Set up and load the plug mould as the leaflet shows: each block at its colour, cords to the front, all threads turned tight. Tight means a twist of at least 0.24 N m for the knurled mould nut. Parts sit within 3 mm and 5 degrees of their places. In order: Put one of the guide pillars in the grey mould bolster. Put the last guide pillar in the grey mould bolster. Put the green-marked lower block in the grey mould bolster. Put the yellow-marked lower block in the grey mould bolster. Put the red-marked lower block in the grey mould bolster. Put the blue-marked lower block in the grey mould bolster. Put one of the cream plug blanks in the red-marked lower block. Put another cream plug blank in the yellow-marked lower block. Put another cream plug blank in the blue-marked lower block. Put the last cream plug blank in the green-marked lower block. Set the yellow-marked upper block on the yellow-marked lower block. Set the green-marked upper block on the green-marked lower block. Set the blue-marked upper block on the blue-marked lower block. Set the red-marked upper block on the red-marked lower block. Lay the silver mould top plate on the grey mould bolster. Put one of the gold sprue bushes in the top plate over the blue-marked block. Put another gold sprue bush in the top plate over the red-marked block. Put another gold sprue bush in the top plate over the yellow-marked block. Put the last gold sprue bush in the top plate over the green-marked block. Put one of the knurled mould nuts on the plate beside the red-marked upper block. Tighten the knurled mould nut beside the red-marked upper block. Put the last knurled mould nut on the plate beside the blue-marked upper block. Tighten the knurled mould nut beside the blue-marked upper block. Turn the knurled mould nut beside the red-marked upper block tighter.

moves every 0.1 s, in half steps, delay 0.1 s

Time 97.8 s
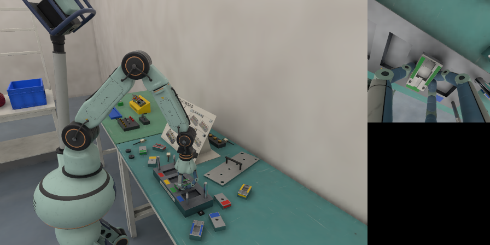C523 R499677485496600503548505412033t500461647i509515641m491515641e456540489

R500496500i497480493
hold
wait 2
R500500500t500519494i496490496m505492496
Rt500503500i500498500m501498500
Rt500498500i502501500m499501500
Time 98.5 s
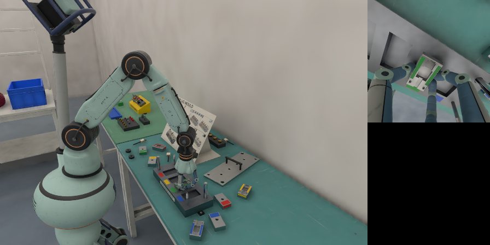C523 R499677485496600504548505412034t500461647i509515641m491515641e456540489

Rt500496500i503501500m497501500
Rt500493499i512504501m488504501
Rt500488499i525510503m475510503
Rt500494500i529509504m472507504
Rt500501500i518503503m482503503
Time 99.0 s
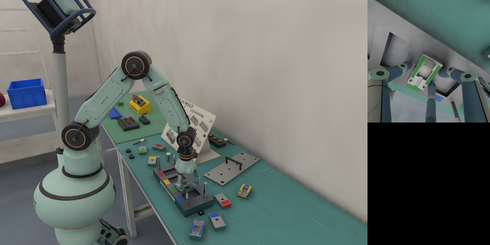C523 R499677485496600503548505412060t500451647i524521644m475522644e456540489

Rt500506500i512502503m492499502
Ri509500502
Ri509500502m499499501
Ri510500502
Rt500501500
Rm499499500
Ri508501502
